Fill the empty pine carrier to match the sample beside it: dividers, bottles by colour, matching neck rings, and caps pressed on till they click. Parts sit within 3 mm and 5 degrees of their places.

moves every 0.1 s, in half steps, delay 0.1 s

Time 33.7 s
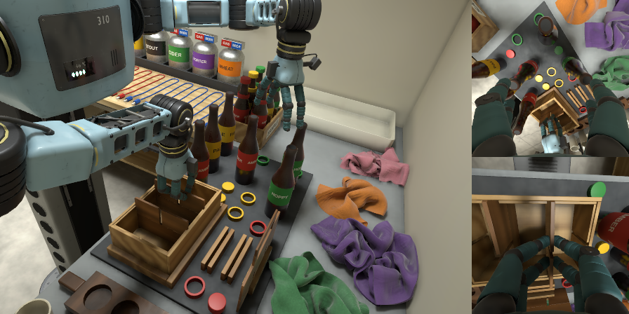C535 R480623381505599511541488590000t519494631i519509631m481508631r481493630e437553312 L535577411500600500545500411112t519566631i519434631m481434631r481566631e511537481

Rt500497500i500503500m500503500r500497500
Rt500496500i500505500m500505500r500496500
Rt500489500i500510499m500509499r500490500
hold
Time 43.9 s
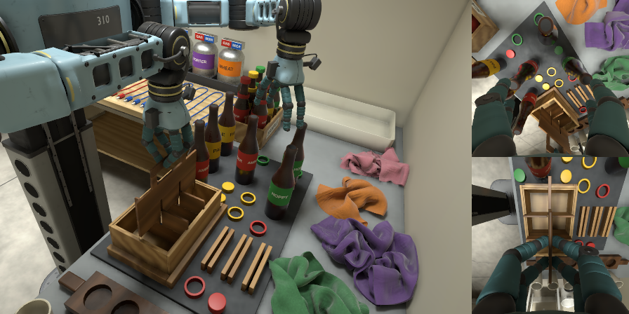C535 R477590373502600499591498459000t519493630i519507631m481507631r481492630e435536309 L535577411500600500545500411112t519566631i519434631m481434631r481566631e511537481

R496496501500502498500
Rt500523487i500463472r500535471
R498498500
R498500500
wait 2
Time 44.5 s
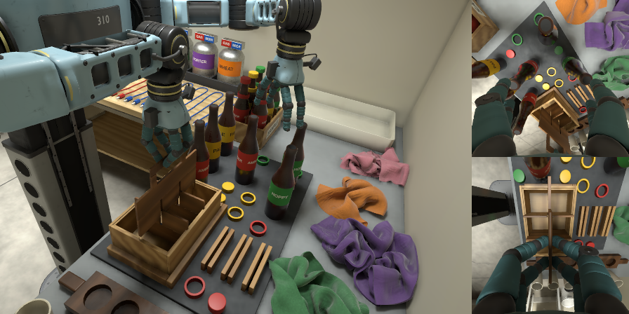C535 R477590373503600499591497458000t519493630i519507631m481507631r481492630e435536309 L535577411500600500545500411112t519566631i519434631m481434631r481566631e511537481

hold
R498502500
hold
R498506500
R498506500
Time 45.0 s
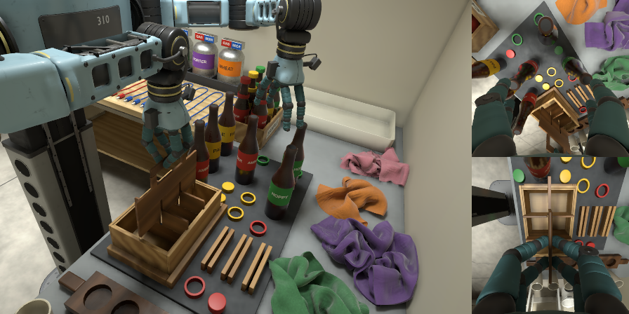C535 R477591373503600499591497458000t519493630i519507631m481507631r481492630e435536309 L535577411500600500545500411112t519566631i519434631m481434631r481566631e511537481

R496510501
R496512501
hold
hold
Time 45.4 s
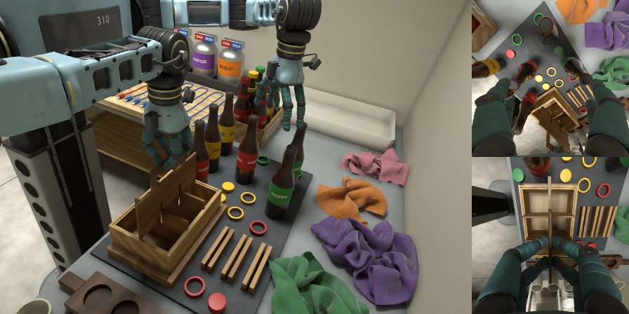C535 R477593373503600498591497458000t519493630i519507631m481507631r481492630e435537309 L535577411500600500545500411112t519566631i519434631m481434631r481566631e511537481

hold
R498500500
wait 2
R498512500
R498524500
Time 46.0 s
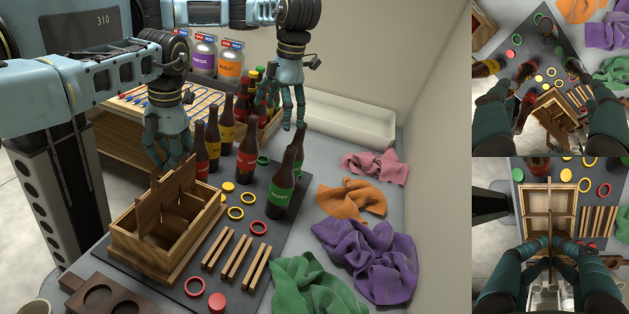C535 R477593373503600498591497458000t519493630i519507631m481507631r481492630e435537309 L535577411500600500545500411112t519566631i519434631m481434631r481566631e511537481

R498534500
R498534500
R496524501
hold
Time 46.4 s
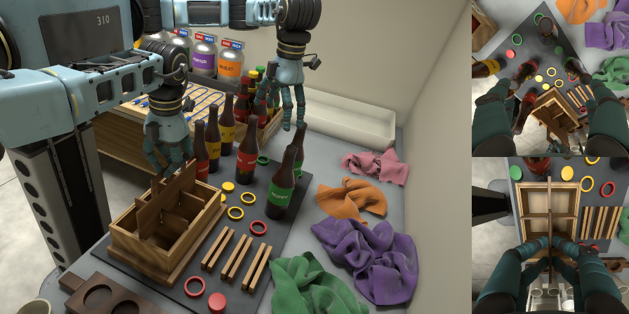C535 R477598373503600498591497458000t519493630i519507631m481507631r481493630e435539309 L535577411500600500545500411112t519566631i519434631m481434631r481566631e511537481

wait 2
R498500500
hold
R498502500 Lt500494500i500506500m500506500r500494500
R498512500 Lt500488500i500512500m500512500r500488500
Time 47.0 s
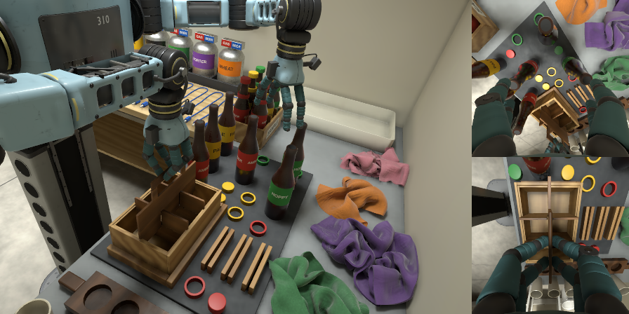C535 R477599373503600498591497458000t519493630i519507631m481507631r481493630e435540309 L535577411500600500545500411112t519565631i519435631m481435631r481565631e511537481

R498526500 Lt500488500i500512500m500512500r500488500
R498538500t500523488i500463471m500464473r500536470 Lt500489500i500511500m500511500r500489500
R498544500e502516500 Lt500489500i500511500m500511500r500489500
R498544500e502514502 Lt500489500i500511500m500511500r500489500
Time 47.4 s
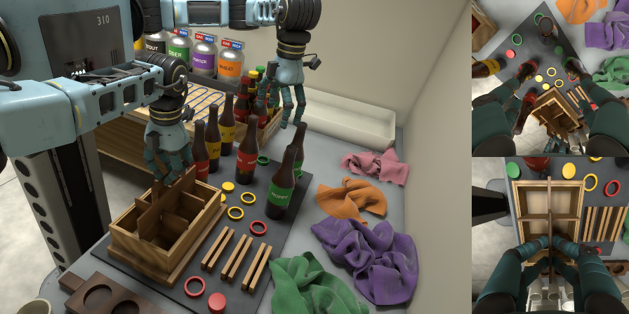C535 R477604373503600498591497458000t519493631i519507631m481507631r481493630e435542309 L535577411500600500545500411085t519550631i519449631m481449631r481551631e511537481

R498538500 Lt500489500i500511500m500511500r500489500
R498530500 Lt500489500i500511500m500511500r500489500
R498520500t500517491i500470480m500471481r500529479 Lt500489500i500511500m500511500r500489500
Rt500506498i500489495m500489496r500511495 Lt500488500i500511500m500511500r500489500
